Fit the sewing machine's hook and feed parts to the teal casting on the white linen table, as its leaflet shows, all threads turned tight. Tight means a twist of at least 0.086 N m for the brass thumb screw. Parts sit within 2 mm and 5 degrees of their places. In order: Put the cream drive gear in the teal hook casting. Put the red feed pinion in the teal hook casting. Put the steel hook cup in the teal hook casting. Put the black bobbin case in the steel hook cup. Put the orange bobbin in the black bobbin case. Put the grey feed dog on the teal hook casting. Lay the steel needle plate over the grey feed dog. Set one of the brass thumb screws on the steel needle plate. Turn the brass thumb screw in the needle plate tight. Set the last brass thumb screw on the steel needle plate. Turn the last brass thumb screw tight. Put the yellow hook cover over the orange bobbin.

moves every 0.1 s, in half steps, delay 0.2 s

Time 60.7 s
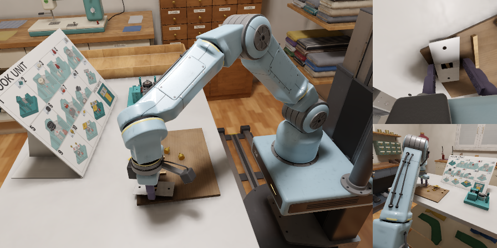C535 R470628364500600500511500599051e528552417

hold
R500498500
R500488500500500500495
R500472502
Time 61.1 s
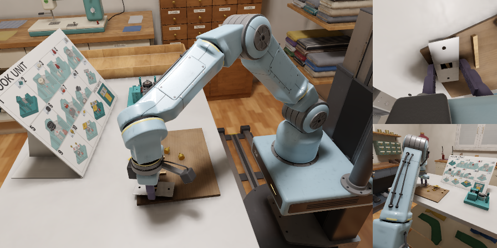C535 R470628364500600499511501599044e528552417

R500448508500498500500
R499430520500496500500
R495430548500496500500
R490442574502494500500
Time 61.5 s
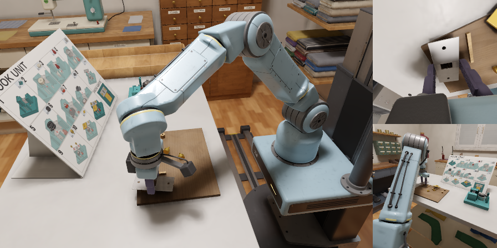C535 R470619365500600499510501600044e531549419

R488462590502494500500e516472556
R489482600500494500500
R489494606
R489498604500496500500
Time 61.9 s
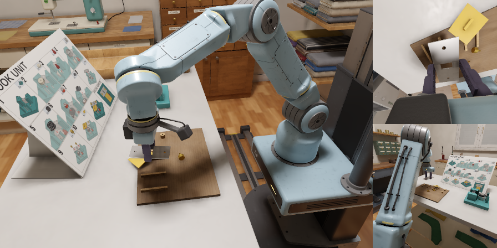C535 R468608382499600500506500600044e535542430

R487500604502494500500
R487500604502494500500
R487500604500496500500
R489500604500496500500
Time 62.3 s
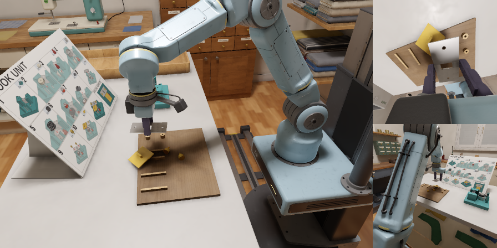C535 R466608405499600500502500600044e539539441

R487498604500494500500
R489498604500494500500
R487500606502496500500
R487500604502496500500
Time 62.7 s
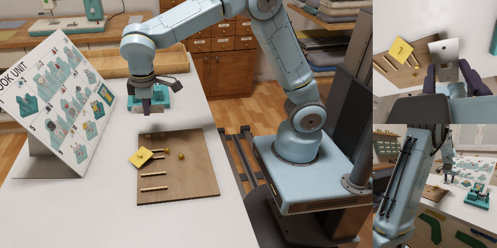C535 R463608429499600499497501600044e541537449

R487500604500496500500
R489502602500496500500
R489506594500494500500
R490512582e489512540
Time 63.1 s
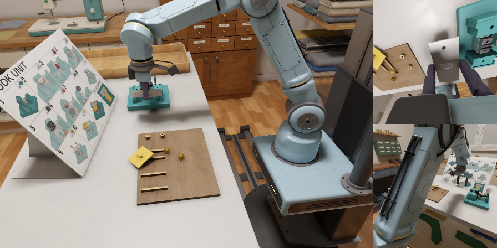C535 R460608452499600500494500600044e540538458

R493518552502498500500
R497518522
R500512506
R500506504500500500500
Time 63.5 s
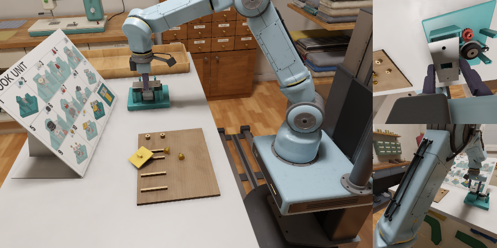C535 R458611467499600500491500600044e538540463

hold
hold
hold
R500502500504500502500
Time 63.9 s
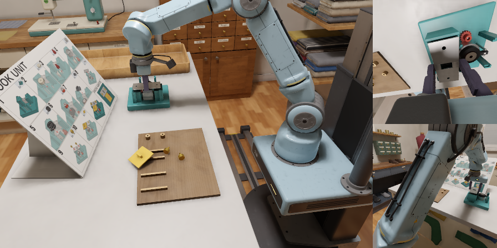C535 R458612467499600500491500600044e538540464

R498504502508500504500
R498506500
R500506500
R502508500
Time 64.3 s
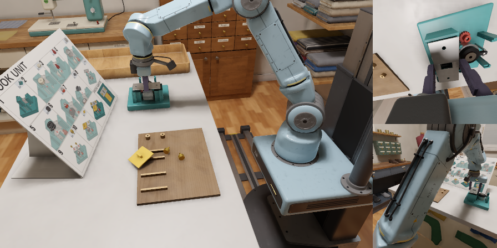C535 R458613468498600504491496600044e538540463

R500508500
R500506500
R502504500502500498500
R502506500
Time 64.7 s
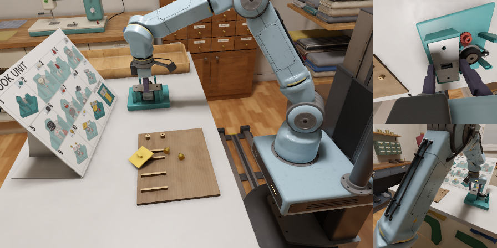C535 R458614468498600504491496600044e538540463

R502506500500500496500
R502506498498500496500
R500506496494500496500
R500508498492500496500
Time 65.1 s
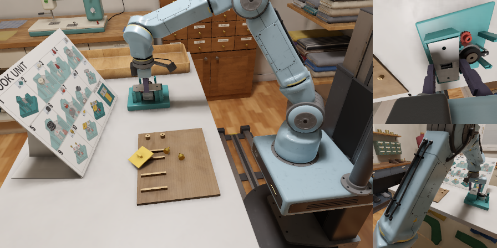C535 R459614468499600505491495600044e538540462

R498504500492500498500
R500504500494500500500
hold
hold
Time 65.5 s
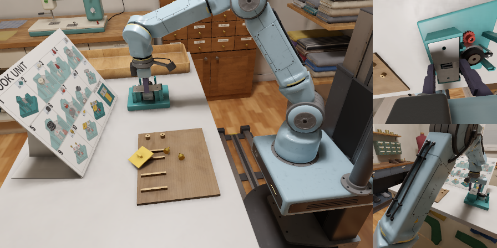C535 R459615467500600500491500600044e537541464

R500500500
R500494500
R500488500
R500488500
R500492500
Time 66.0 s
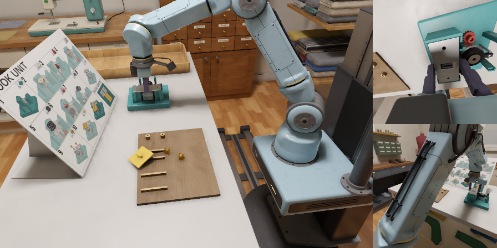C535 R459614467500600499491501600044e538541464

hold
R500498500
hold
hold
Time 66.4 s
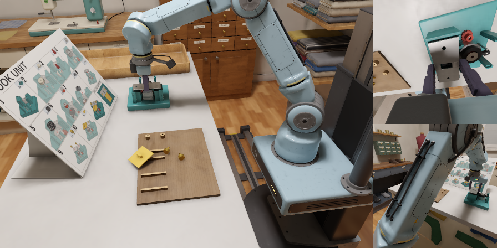C535 R459613467500600499491501600044e538541464

R500502500494500502500
R498504500490500504500
R498504500492500502500
R500506498
R502504500
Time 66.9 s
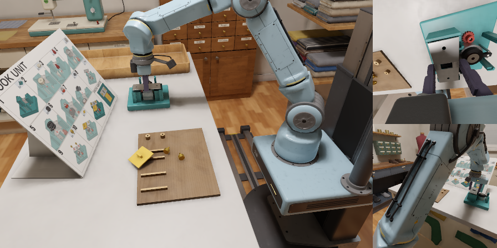C535 R458613467499600494491506599044e538541465

R504502500
R502502500500500496500
hold
R500502502502500498500
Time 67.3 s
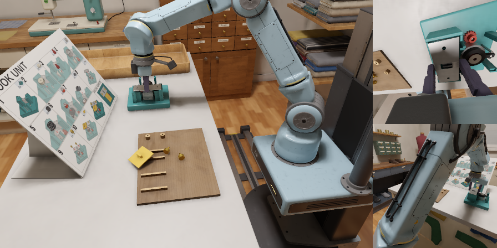C535 R459614467500600494491506599044e538541466

R500502504504500500500
R498504502508500500500
R498504500510500500500
R500504500
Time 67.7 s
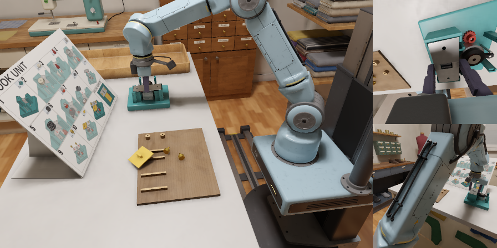C535 R459614468501600497491503600044e537541465

hold
hold
R500502500500500500510
R500502500500500500504
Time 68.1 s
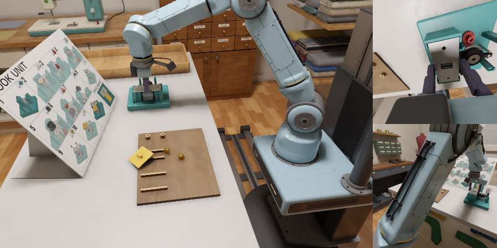C535 R459615468500600500491500600044e537541464

hold
R500498498
R500490496
R502478494500502500500
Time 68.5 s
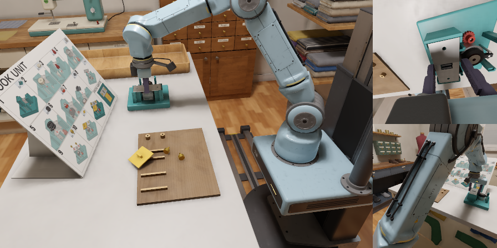C535 R459615467501600500491500600048e537541464

R507474476500506500479
R516478440500512500500
R524484409500516500500
R527492397500520500500
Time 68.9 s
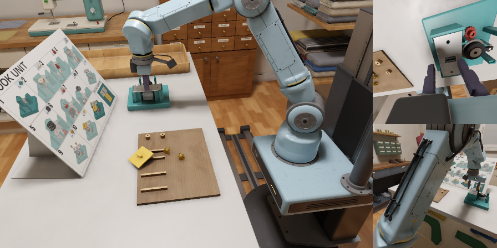C535 R460610461500600500496500600029e540539460

R529498395500520500500
R529500393500520500500
R529500393500520500500
R529500391500520500500
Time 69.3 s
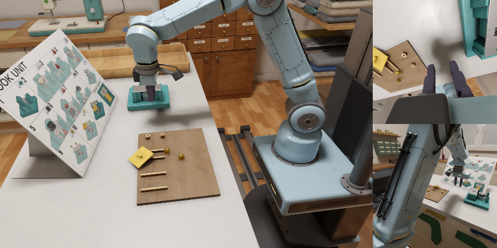C535 R467609437500600500512500599027e544535451

R531504391500520500500
R529510393500520500500
R525526405500518500500
R520548425500518500500
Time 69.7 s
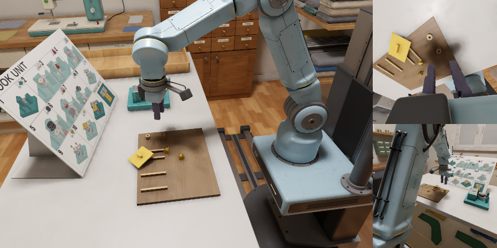C535 R473610413500600500527500596027e546535442

R513556452500514500500
R507546478500508500500
R502528494500504500500
hold
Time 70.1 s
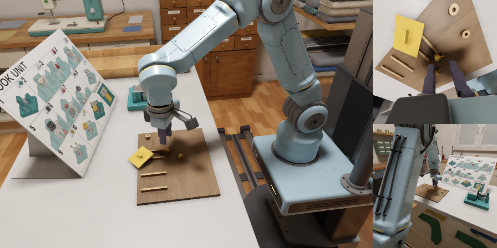C535 R476621402500600501537499593027e543537436

hold
hold
hold
R502506502
R506512502498502500500
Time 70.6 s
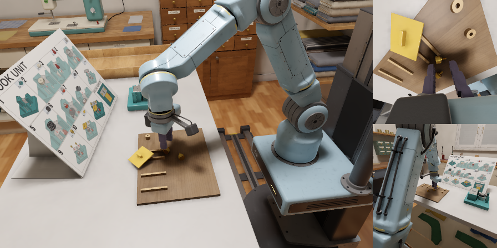C535 R476622402500600501537499593027e543537436

R504516500e494502508
R502520500
R500524500
R500520500
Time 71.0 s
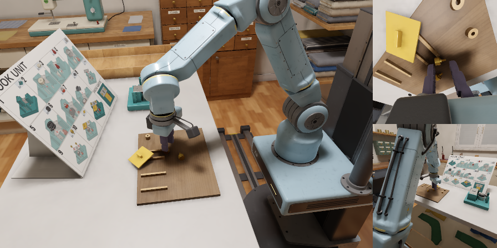C535 R477625402500600500538500592027e541537437

R500512500
hold
hold
R500500500500500500491
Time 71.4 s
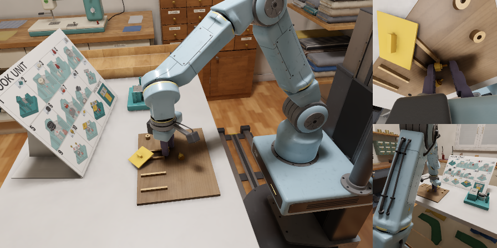C535 R477628402500600500538500592027e540538437

hold
hold
hold
hold
R500500500500500500494
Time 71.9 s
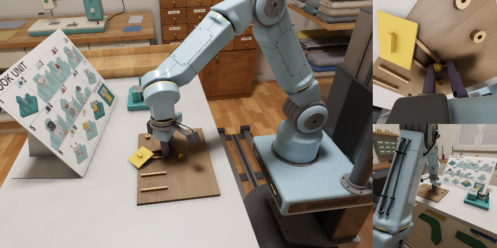C535 R477628402500600500538500592022e540538437

hold
hold
R500490500
R502478502500496500500
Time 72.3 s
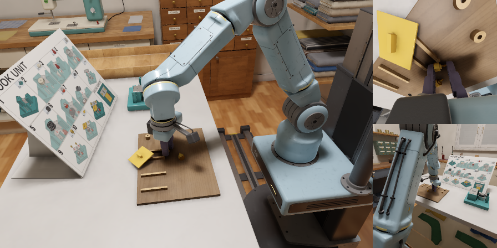C535 R477628402500600500538500592022e540538437

R508474506500480500500
R516478512500466500500
R525484519500456500500
R533492525500450500500
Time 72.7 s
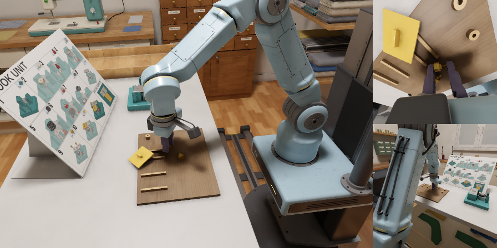C535 R478624403500600500528500596022e544536439

R537500525500446500500
R535504525502448500500
R529512523502454500500
R520520515500460498500
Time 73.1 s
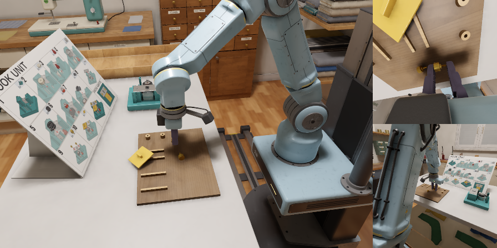C535 R486623408500600500490500600022e550533443

R510520508500472500500
R504516504500486500500
R502514502
R500512500
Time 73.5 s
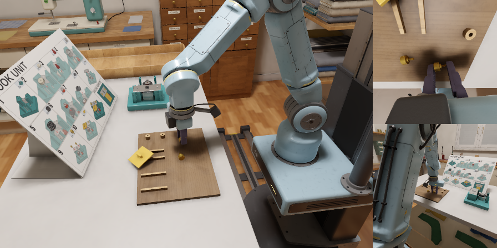C535 R489626411500600500465500594022e551532444

R500506500500500500500
hold
hold
R500502500500500500510
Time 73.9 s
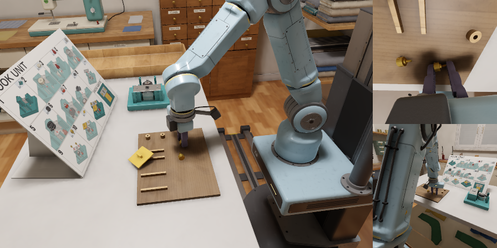C535 R489628411500600500464500593022e550533444

R500502500500500500504
hold
hold
R500498500
R500496498
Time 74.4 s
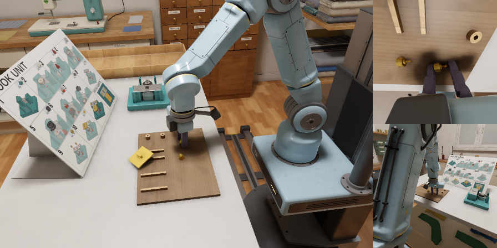C535 R490629411500600500464500593026e550533444

R500490498
R500478498
R500472500502512502497
R500472502508532504500
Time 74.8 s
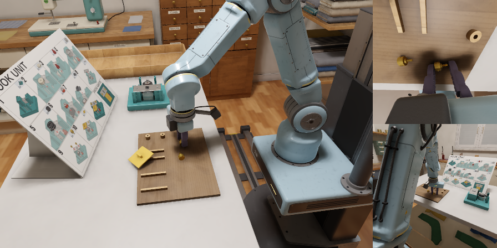C535 R490627411500600500464500593026e551532444

R498476500512552508500
R498478500514564512500
R498480498514568514500
R498480494514568516500
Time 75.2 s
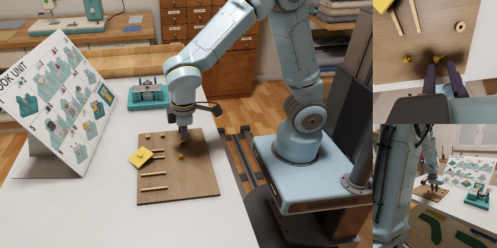C535 R489621411497600507493493599023e555531441

R496484490515568520500
R496490486513568522500
R496500484511568524500
R496504484511568526500
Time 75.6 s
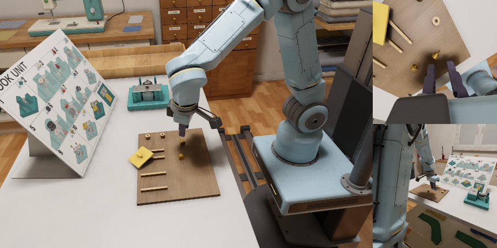C535 R489617409491597521545485588023e556531435

R496508490509566528500
R496514498509560528500
R496516504507546522500
R496514504502530516500
